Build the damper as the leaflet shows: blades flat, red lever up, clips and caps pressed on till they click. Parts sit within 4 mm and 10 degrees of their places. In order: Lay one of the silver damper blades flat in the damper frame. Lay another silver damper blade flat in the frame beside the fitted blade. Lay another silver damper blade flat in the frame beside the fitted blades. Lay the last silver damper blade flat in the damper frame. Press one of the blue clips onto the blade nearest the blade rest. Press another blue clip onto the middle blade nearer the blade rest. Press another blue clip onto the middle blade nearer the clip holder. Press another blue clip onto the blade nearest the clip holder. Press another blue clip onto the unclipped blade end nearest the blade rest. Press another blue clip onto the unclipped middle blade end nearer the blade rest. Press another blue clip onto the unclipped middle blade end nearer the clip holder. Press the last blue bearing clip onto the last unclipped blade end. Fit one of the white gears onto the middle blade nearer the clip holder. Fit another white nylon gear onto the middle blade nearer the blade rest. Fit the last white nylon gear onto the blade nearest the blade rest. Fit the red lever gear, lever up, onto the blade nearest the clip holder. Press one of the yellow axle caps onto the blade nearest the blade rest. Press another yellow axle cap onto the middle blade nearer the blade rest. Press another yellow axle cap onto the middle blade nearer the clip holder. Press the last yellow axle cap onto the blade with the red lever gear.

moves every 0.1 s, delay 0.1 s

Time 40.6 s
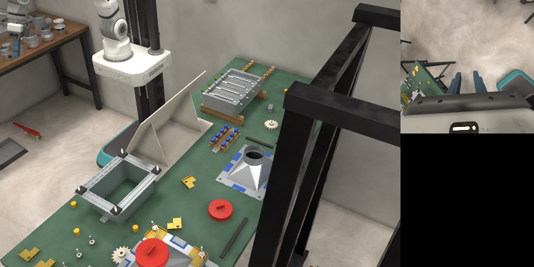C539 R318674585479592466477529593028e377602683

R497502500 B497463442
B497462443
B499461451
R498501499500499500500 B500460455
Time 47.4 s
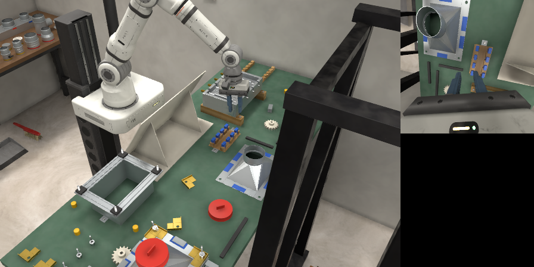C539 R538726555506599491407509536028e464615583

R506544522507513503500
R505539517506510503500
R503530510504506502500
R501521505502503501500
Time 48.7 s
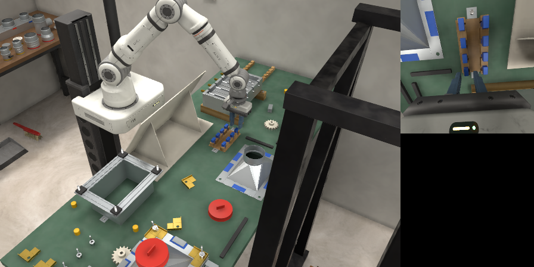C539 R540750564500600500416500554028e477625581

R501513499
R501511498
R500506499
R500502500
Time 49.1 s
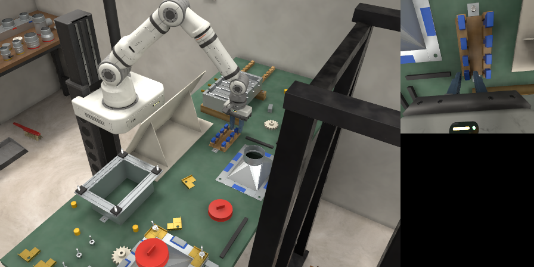C539 R541755563500600500416500554028e480628580

hold
R500500500500500499472
hold
hold
hold
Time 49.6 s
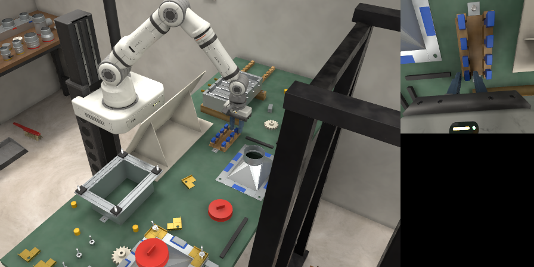C539 R541756563501600500416500554021e480628580

hold
hold
hold
hold
R500492500
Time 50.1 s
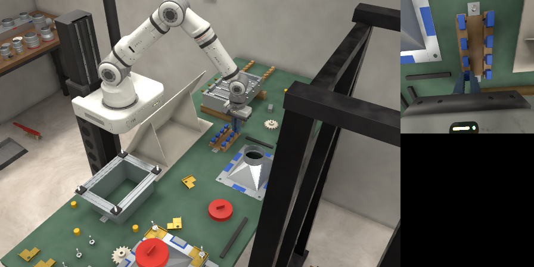C539 R541755563501600500416500554011e480628580

R500482501
R501469504
R504461509
R510459519499500501500
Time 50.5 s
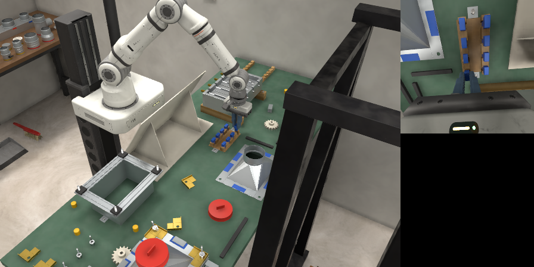C539 R541746564501600500416501554011e474622583

R515462529
R519468537500501500500
R521475541
R523480543500501500500
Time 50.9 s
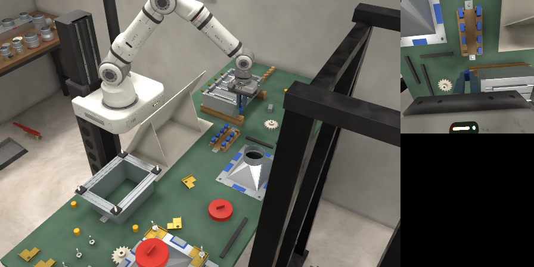C539 R547731578500600499416500554011e472619591

R524483544
R523485545
R523487546
R523488547500501500500
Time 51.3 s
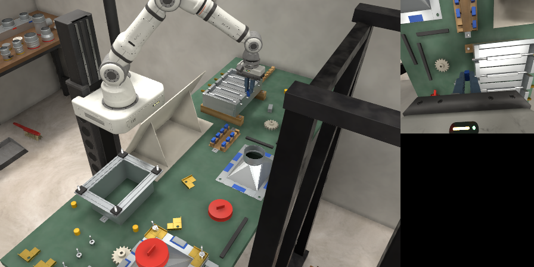C539 R556724594500600499416501555011e475621597

R523489547
R521492546
R519496544501499500500
R515503540
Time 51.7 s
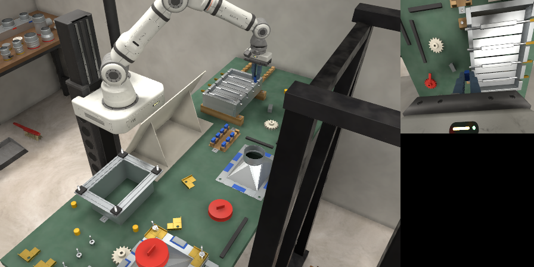C539 R566719617500600498417501555011e481627609

R510510533501499499500
R505514520501499499500
R502514509
R500512502
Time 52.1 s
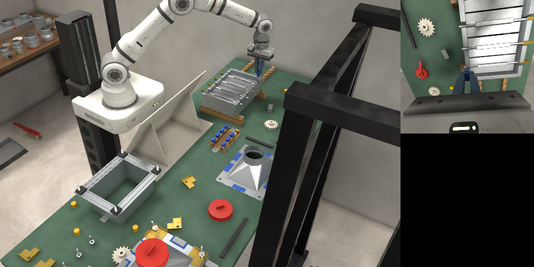C539 R570723629500600499416500554011e484631613

R499508501
R500503500
hold
R500500499
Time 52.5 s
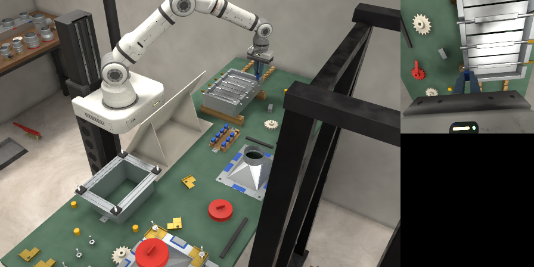C539 R570727630500600500416500554011e485632613

hold
hold
hold
R500504500
R500509499
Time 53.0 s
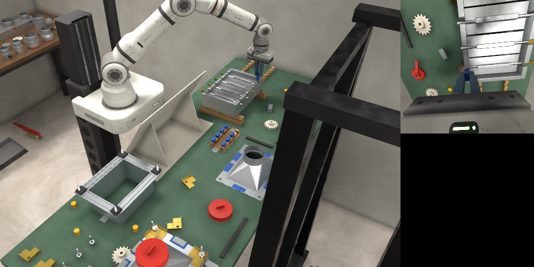C539 R570727629500600500416500554011e485632613

R500512499
R500513500501499500500
R499515500
R499516500
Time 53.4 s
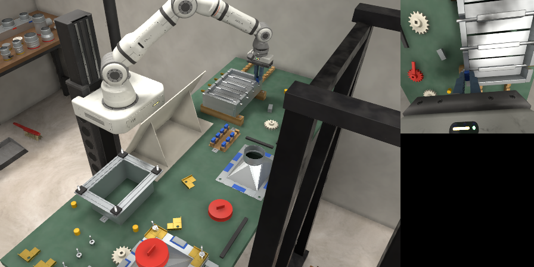C539 R570733629500600501415500553011e487634613

R500515500
R499519500
R499520500
hold
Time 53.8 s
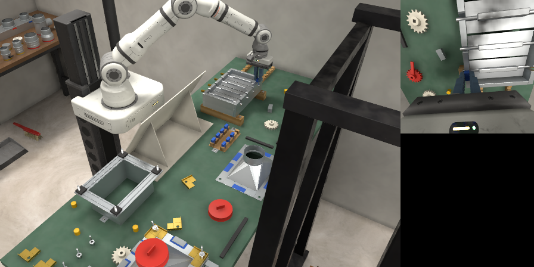C539 R570733629501600501415501553011e488635614

hold
R499515500
R499509500
R499503500
R499499500
R499498500500501501500
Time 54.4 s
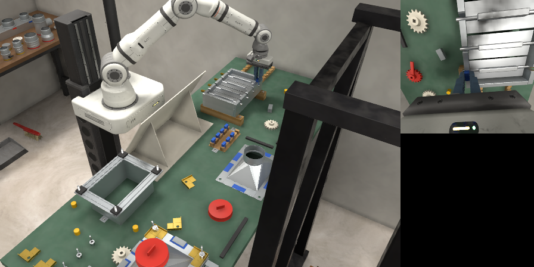C539 R570733629501600501415500553011e487634613

hold
hold
R499498500500500501515
hold
hold
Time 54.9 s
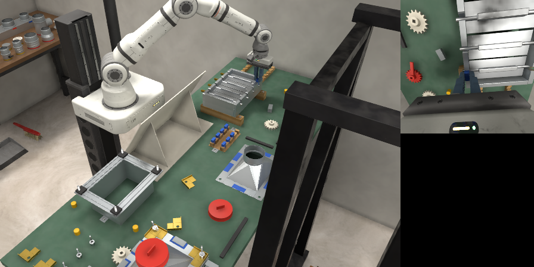C539 R570733629500600501415500553011e487634613

hold
hold
R500500500
R500495500
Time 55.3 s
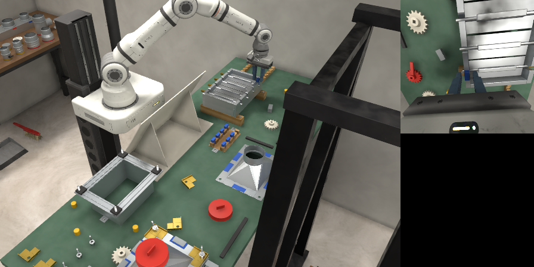C539 R570733629500600501416499554026e487634613

R500487500
R498480496
R495476489500500500503
R489479476
